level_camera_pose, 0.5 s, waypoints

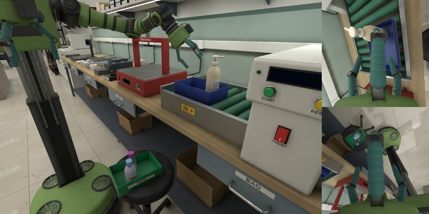R -335 63 430, 0 100 0, -79 0 -61, 102. L 148 115 723, 62 77 -17, -60 32 -73, 84. Camera 1205, -1 42 91, 100 3 0
R416516358500600500421500439102 L537529431562577483440532427084

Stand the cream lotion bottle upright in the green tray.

L547541428562577483440532427084
